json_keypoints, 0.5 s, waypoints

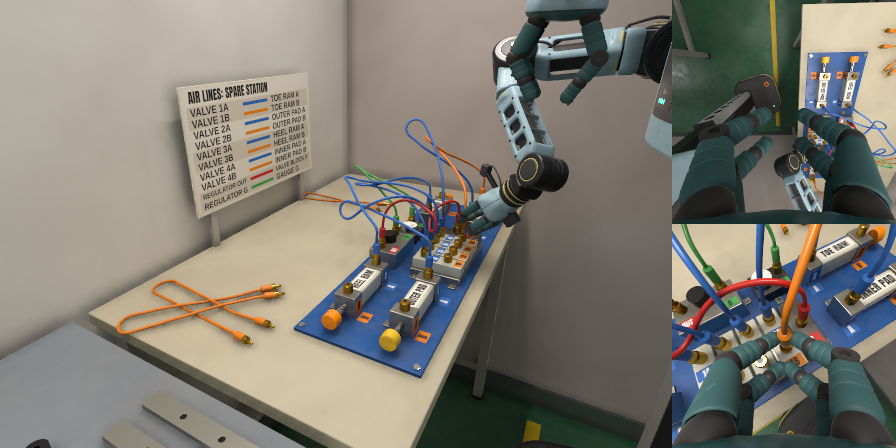R 402 -138 100, 51 -45 -74, -70 -72 -4, 8, tips 18 -11 131, 19 13 131, -19 6 130, -19 -4 130. L 347 202 437, 0 0 -100, 96 -28 0, 26, tips 18 21 131, 19 -21 131, -19 -21 131, -19 21 131. Base. Camera 457 795 495, 26 -88 -40, -96 -27 -2
{"right": {"points": [341.5, -84.6, 188.2, 412.0, -128.3, 100.3, 392.4, -148.3, 99.0], "thumb": [18.2, -10.9, 131.3], "index": [18.6, 13.3, 130.5], "middle": [-18.6, 5.8, 130.0], "ring": [-18.6, -4.4, 130.0]}, "left": {"points": [347.3, 201.5, 556.6, 368.9, 195.4, 436.5, 325.2, 207.9, 436.6], "thumb": [18.3, 20.8, 130.7], "index": [18.6, -21.0, 131.0], "middle": [-18.6, -20.6, 131.1], "ring": [-18.6, 20.9, 131.3]}, "base": [0.0, 0.0, 0.000]}

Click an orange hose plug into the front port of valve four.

{"right": {"points": [340.3, -83.9, 178.8, 408.4, -130.5, 91.1, 394.5, -144.8, 90.2], "thumb": [18.2, 5.0, 124.3], "index": [21.6, -11.7, 117.5], "middle": [-18.6, -14.7, 117.9], "ring": [-18.6, 16.0, 117.8]}, "left": {"points": [347.3, 201.2, 556.6, 368.9, 195.2, 436.5, 325.1, 207.8, 436.7], "index": [18.6, -21.8, 131.0], "middle": [-18.6, -20.4, 131.1], "ring": [-18.6, 21.1, 131.3]}, "base": [-0.1, 0.0, 0.000]}
